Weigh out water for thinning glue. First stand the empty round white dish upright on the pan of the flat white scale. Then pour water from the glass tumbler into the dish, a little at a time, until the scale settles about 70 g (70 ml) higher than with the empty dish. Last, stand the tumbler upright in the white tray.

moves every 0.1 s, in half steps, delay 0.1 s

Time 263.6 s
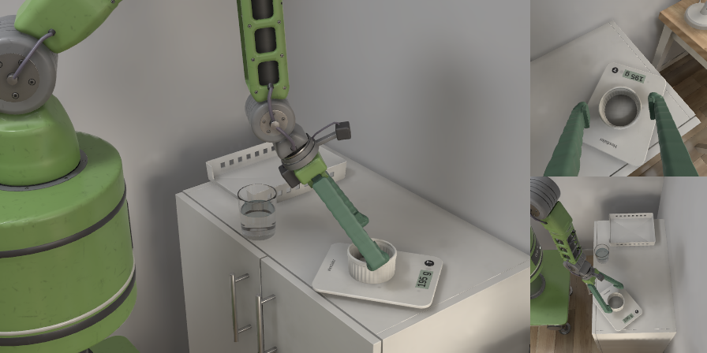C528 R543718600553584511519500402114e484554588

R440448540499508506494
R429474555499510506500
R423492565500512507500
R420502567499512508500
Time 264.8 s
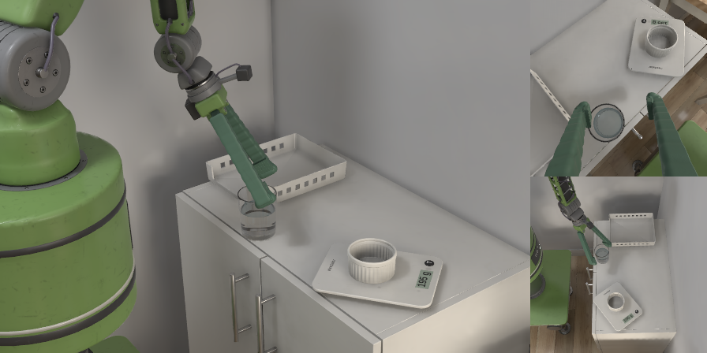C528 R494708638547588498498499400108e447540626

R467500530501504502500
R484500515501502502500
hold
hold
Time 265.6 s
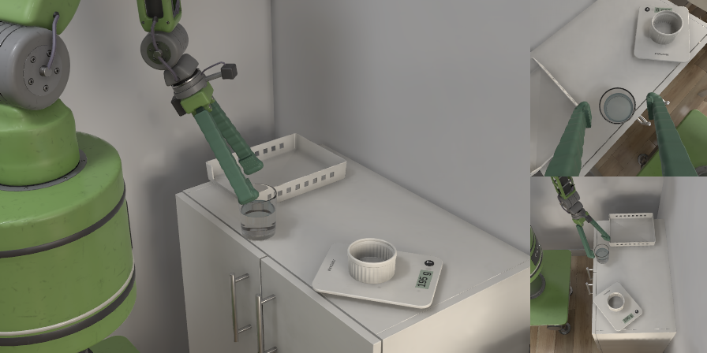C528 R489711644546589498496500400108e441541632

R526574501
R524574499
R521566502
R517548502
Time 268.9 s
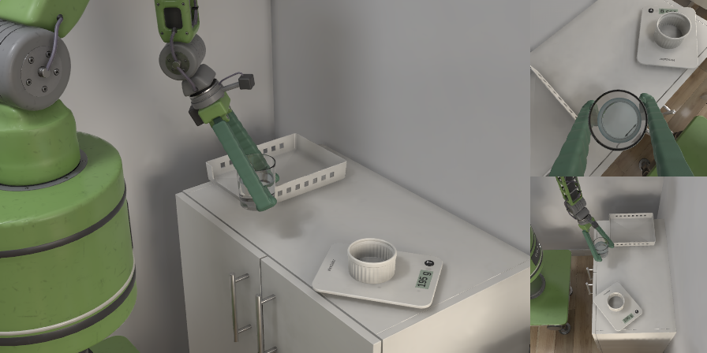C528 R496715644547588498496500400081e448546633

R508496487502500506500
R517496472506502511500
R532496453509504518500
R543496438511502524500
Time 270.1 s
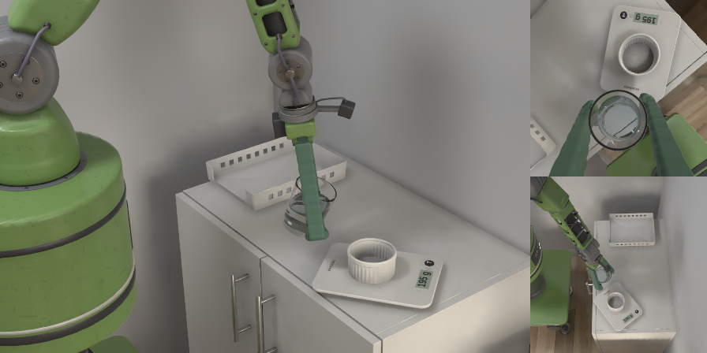C528 R519713612513599509503509400081e473543592

R533494448488482507500
R522496469488486504500
R512498486
hold
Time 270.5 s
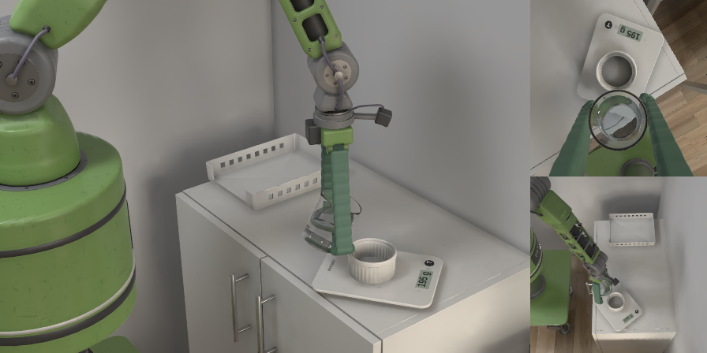C528 R529712597503600501519501402081e478547586

hold
hold
hold
hold
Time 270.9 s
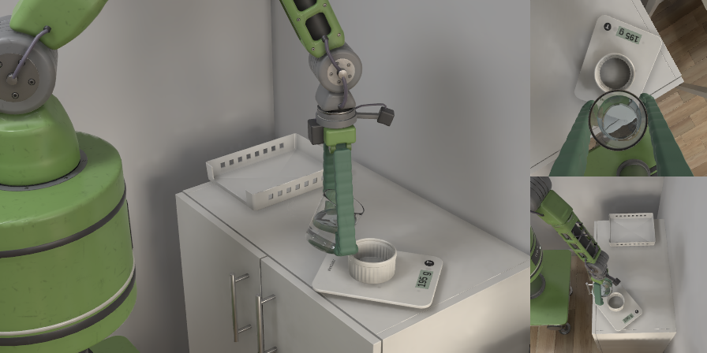C528 R529712597503600500519499402081e478547587

hold
R498498501
hold
hold
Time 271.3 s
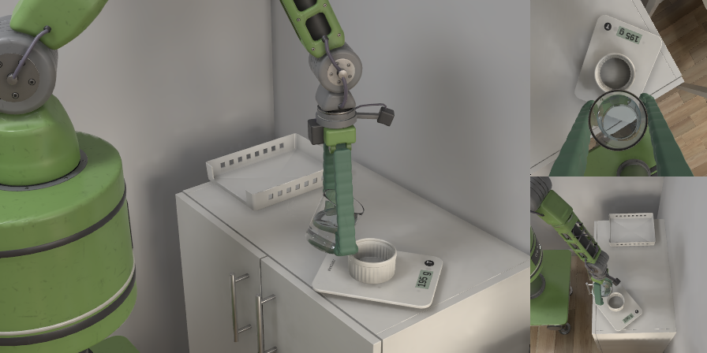C528 R529712597503600500519500402081e478547587

hold
hold
hold
hold
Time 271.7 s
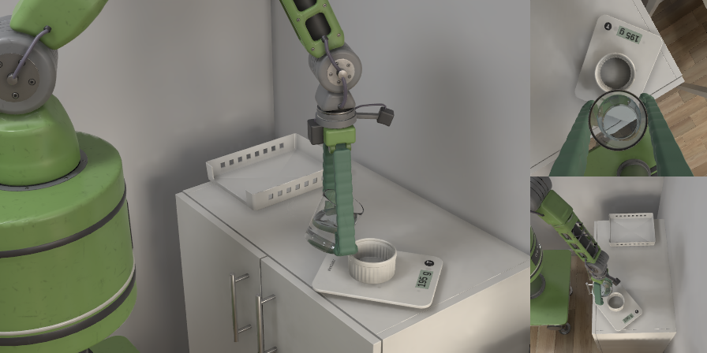C528 R529712597503600500519500402081e478547587

hold
hold
R503498500501500504500
R506498501499500508500
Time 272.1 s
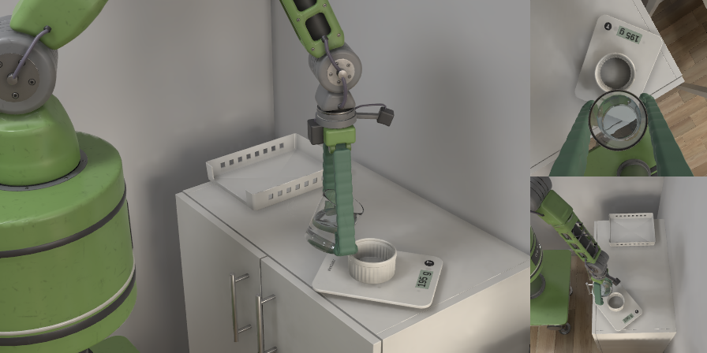C528 R529712597503600500519500402081e478547587

R511500502498500511500
R512502503496500515500
R512506503496500515500
R510512503498500514500
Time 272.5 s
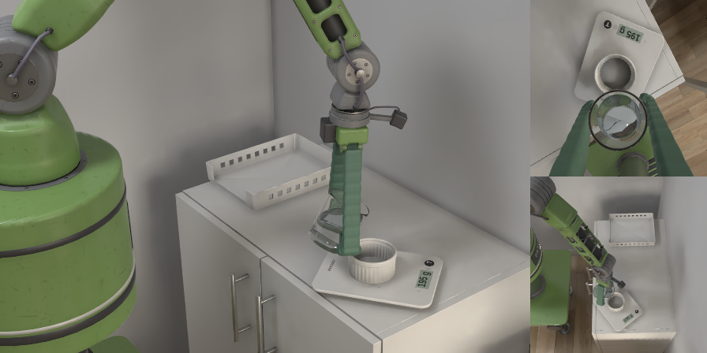C528 R531713597494600499519500402081e482551587

R506512501498500514500
R504508499498500514500
R501506502497500512500
R497506500497500512500
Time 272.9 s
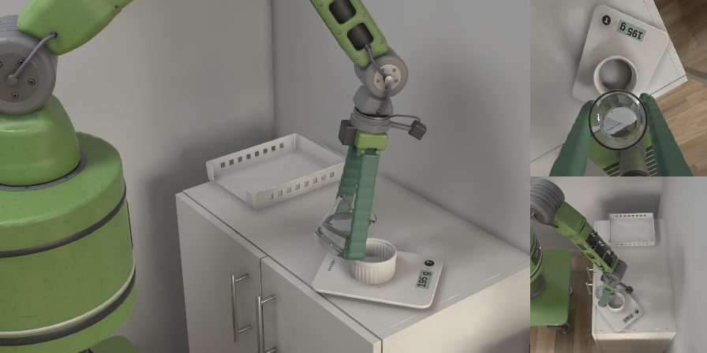C528 R532716598482598497519500402081e488559588

R494504499498500511500
R496504498498500511500
R494504499498500514500
R496502501498500514500
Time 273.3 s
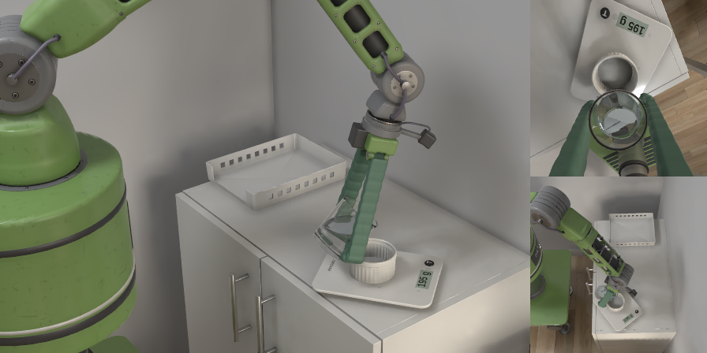C528 R532717597473596495519500402081e492565589

R497502500497500512500
R496500498497500512500
R494502499498500514500
R497502500498500514500
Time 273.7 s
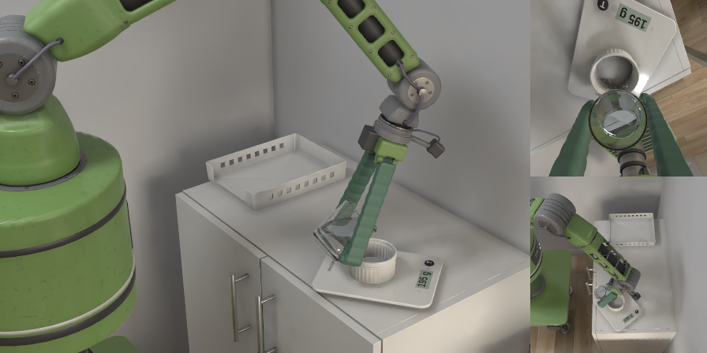C528 R531718597463593493519500402081e495572590

R499500498498500511500
R497498500499500508500
R497498500499500506500
hold
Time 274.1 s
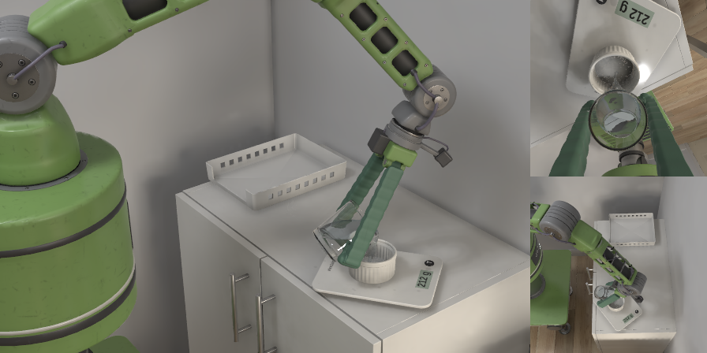C528 R530719597456589491519500402081e498579590

R500498500498500501500
hold
R500498500500500503500
R500498500500500500500
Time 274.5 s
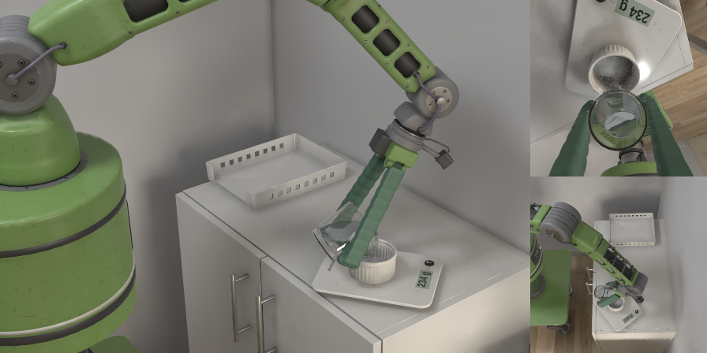C528 R530719597454588491519500402081e499580591

R503498500503500490500
R506494501504500479500
R506490501505500476500
R507490502503500478500
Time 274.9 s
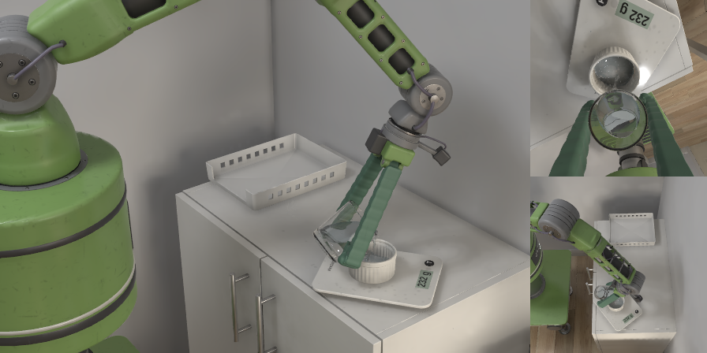C528 R530719597460591492519500402081e496575590

R506494501502500486500
hold
hold
hold
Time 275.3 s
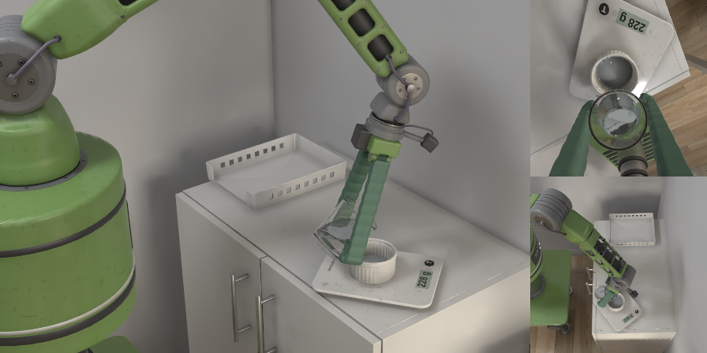C528 R531718597471596494519500402081e492566590

hold
hold
hold
hold
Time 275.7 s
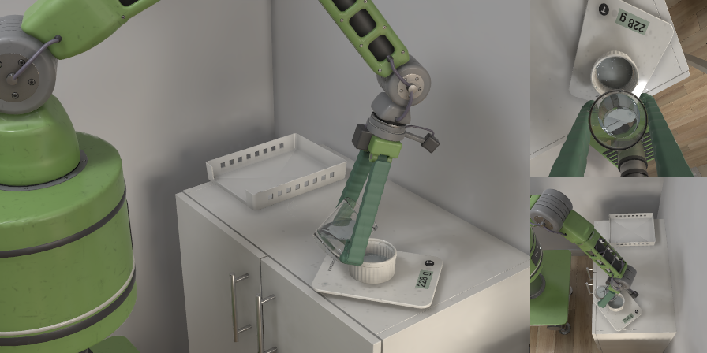C528 R531718597471595494519500402081e493567590

hold
R499498498499500506500
R497500500498500511500
R497502500498500514500
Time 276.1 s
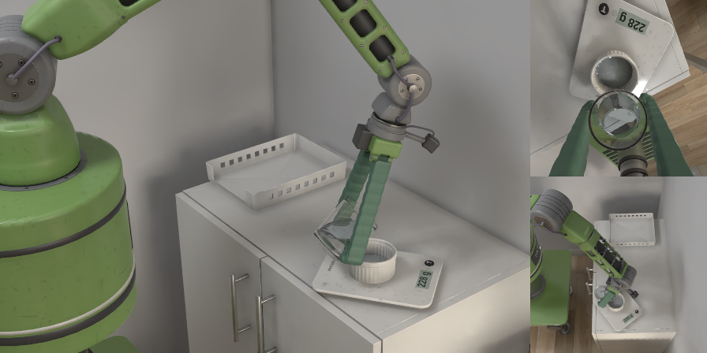C528 R531718597469595494519500402081e493568590

R496502498498500514500
R496500498498500514500
R497500500497500512500
R497502500497500512500
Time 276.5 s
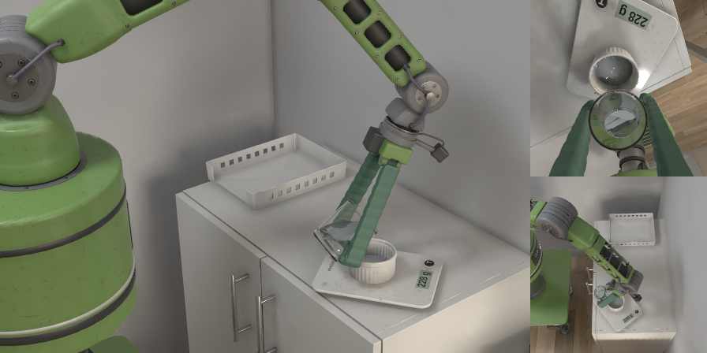C528 R530718597459591492519500402081e497575590

R496500501497500512500
R497498500498500511500
R497498500499500508500
R499498498499500506500
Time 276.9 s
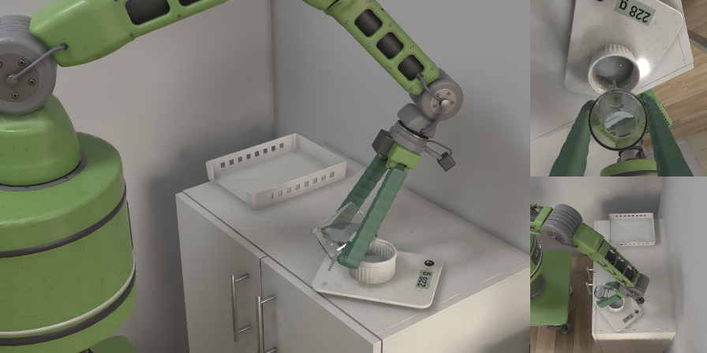C528 R530719597452587490519500402081e500583591

R500500500499500506500
hold
hold
hold
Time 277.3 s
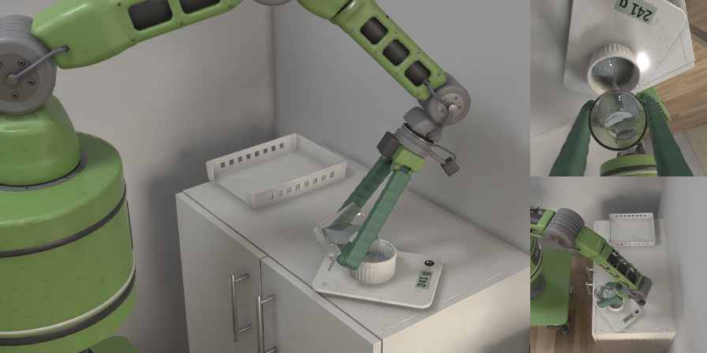C528 R530719597447584490519500402081e501587591

hold
R503498500500500490500
R503496500503500480500
R504492502506500475500
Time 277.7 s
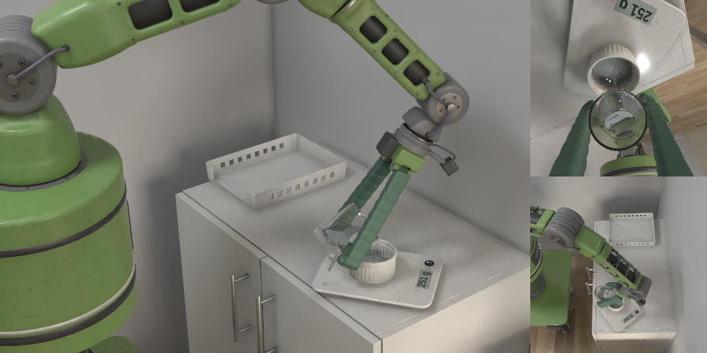C528 R530719597450586490519500402081e500584591

R506492501505500476500
R506494501502500486500
hold
hold
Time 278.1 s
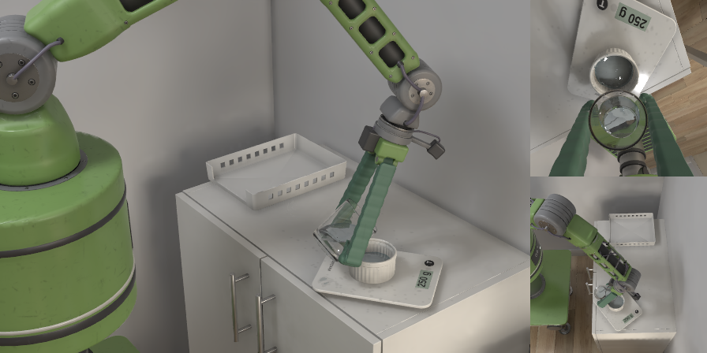C528 R531718597465593493519500402081e495571590

hold
hold
R499498498500500503500
R499500498499500508500
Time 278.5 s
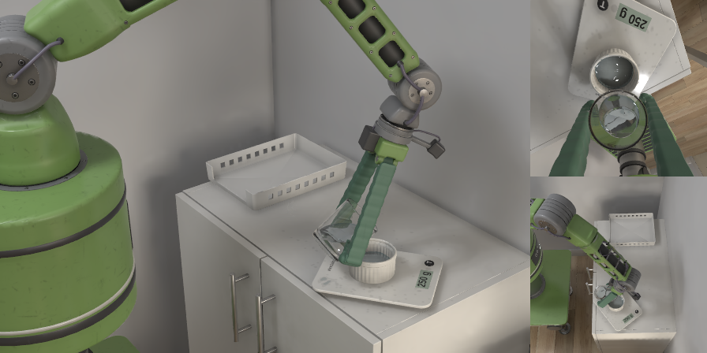C528 R531718597464593493519500402081e495571590

R497500500498500511500
R497500500497500512500
R497500500497500512500
R497500500498500514500
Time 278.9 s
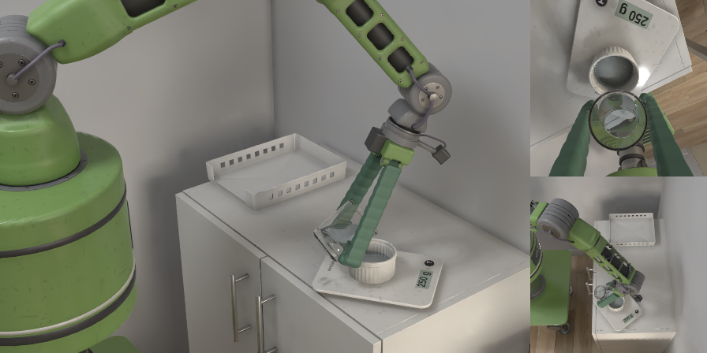C528 R530718597457590491519500402081e497577590

R497500500498500514500
R497500500497500512500
R497500500498500511500
R497498500499500508500
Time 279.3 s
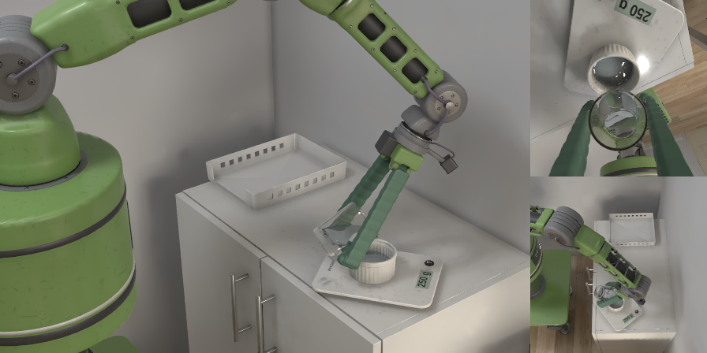C528 R530719597449586490519500402081e501586591

R499498498499500506500
R500498500498500504500
R500498500500500503500
hold
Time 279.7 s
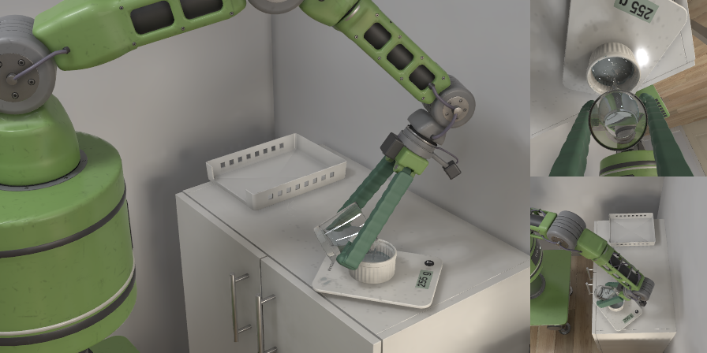C528 R529719597444582489519500402081e502590591

hold
hold
R501498502501500492500
R503498500503500480500
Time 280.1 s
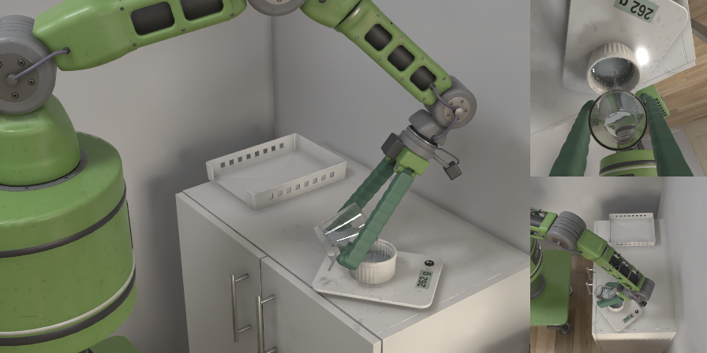C528 R529719597444582489520500402081e502591591

R504494499505500474500
R506494501505500476500
R504496502503500488500
R501498502500500497500
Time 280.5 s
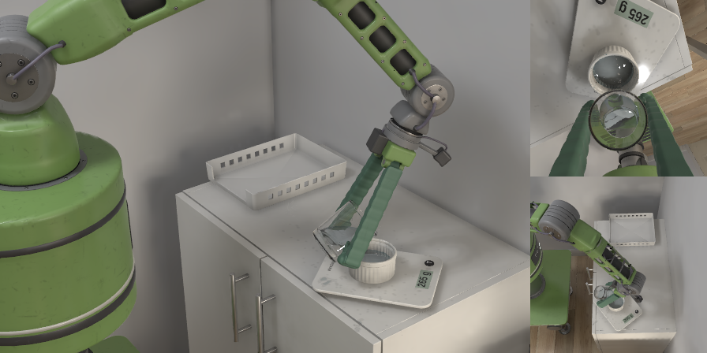C528 R530718597458591492519500402081e497576590

R503498500
hold
hold
hold
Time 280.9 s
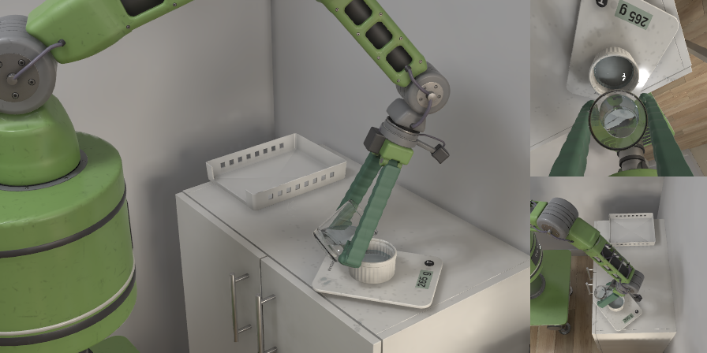C528 R530718597460591492519500402081e497575590

hold
R500490500501500492500
R500484500504500482500
R500476500505500474500
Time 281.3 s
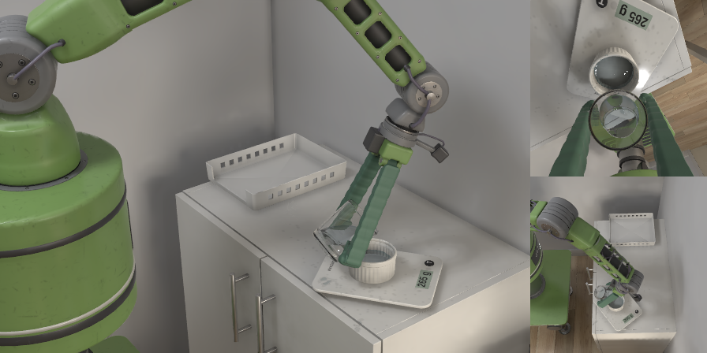C528 R531718597462592492519500402081e496573590

R500472500504500469500
R499468508506498468500
R494470522507494470500
R488478551506488475500
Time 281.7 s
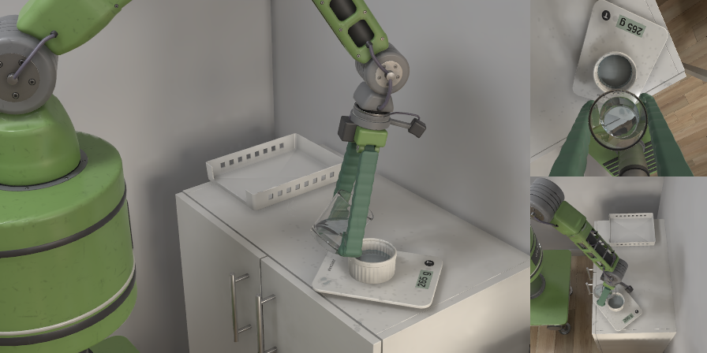C528 R531713598485599497520500402081e485555588

R481488579506482481500
R476496595503480488500
R474498599504478489500
R475500601506476491500
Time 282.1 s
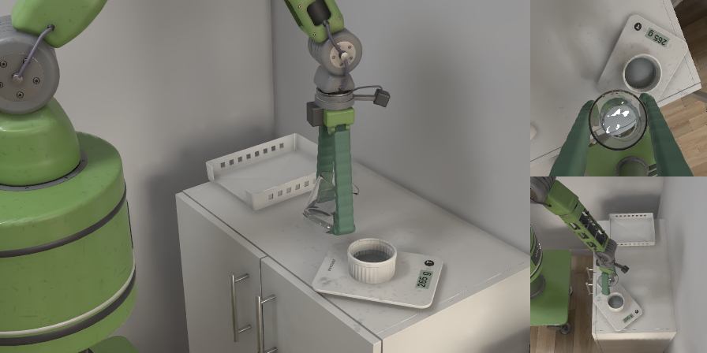C528 R527710613501600500532499405081e476547596

R475500601506478491500
R475500601507478492500
R474500599508478491500
R474500599510478490500
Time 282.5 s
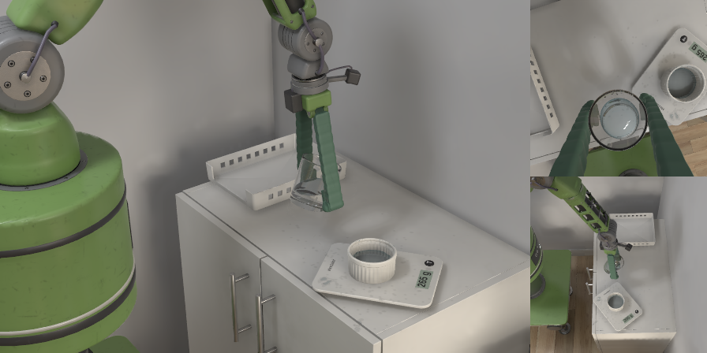C528 R521710635509600504547499412081e470546608

R475500601510480490500
R475500601510480490500
R477500602510480490500
R475498601512482489500
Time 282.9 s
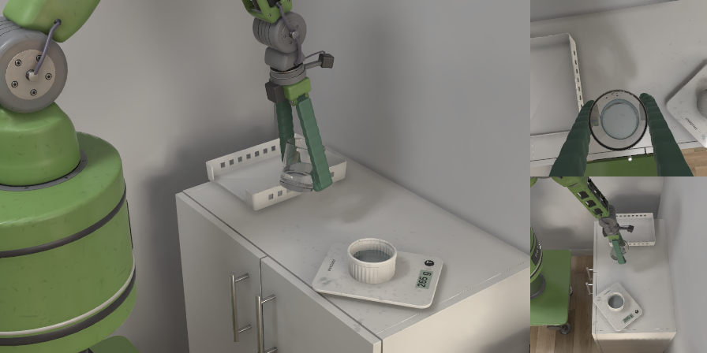C528 R515711658516598512561500421081e464546618

R475498601512482489500
R474500602512482489500
R475500604512482489500
R475500604513484490500
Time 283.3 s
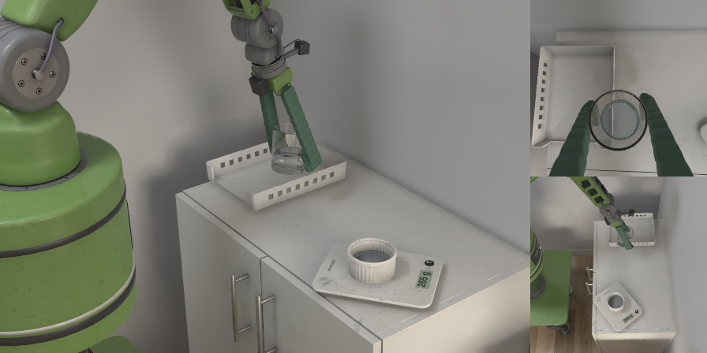C528 R510711680522595522571500430081e458549628

R474500602513484490500
R472508596513486490500
R475516586511488492500
R484526555506492495500
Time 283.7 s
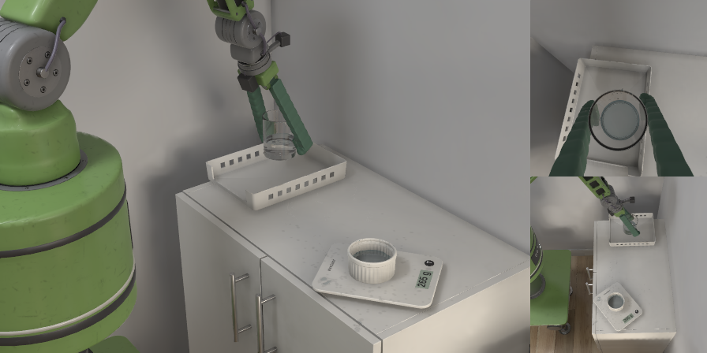C528 R505712699526591532578500438081e454553636

R494530522504496499500
R496518505503500500500
hold
hold
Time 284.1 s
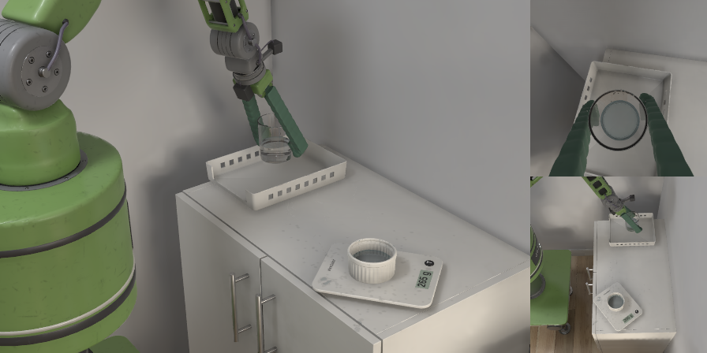C528 R502718709527589538581501441081e454559642

hold
hold
hold
hold
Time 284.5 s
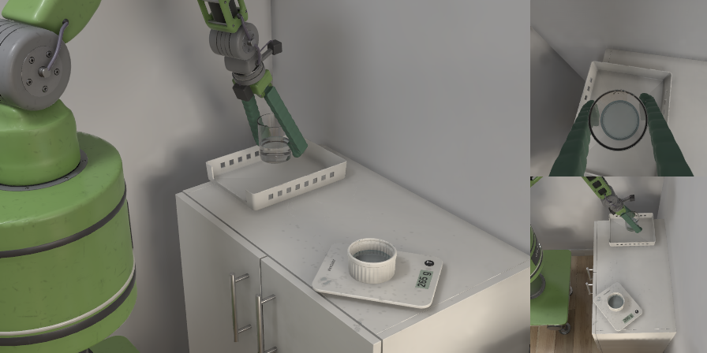C528 R502718709527589538581500441081e454559642

R500516497
R499536498
R500548500
R500548500
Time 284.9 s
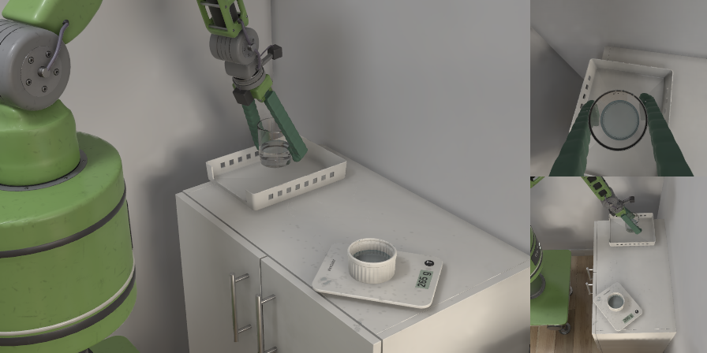C528 R502722708527589537581500441081e455562643

R499540498
R500528500500500500527
R500512500
hold
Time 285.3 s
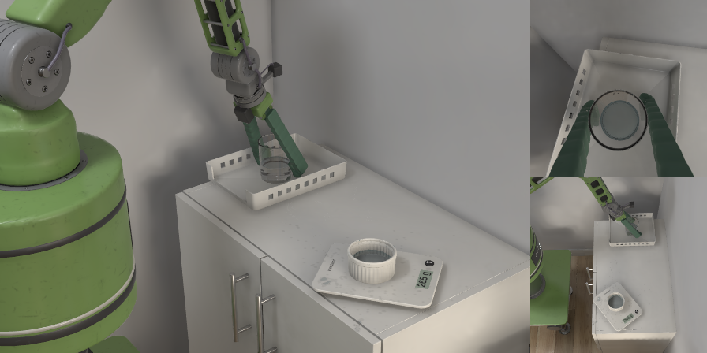C528 R502731709527589538581500441081e457569646

hold
R499502498500500500500
hold
hold
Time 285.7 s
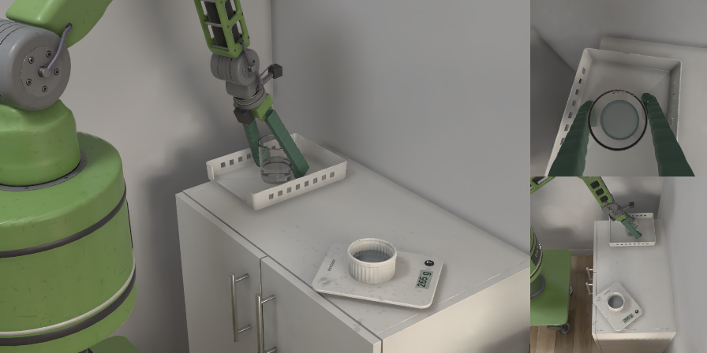C528 R502731708527589538581500441092e457569647

hold
hold
hold
R496484495
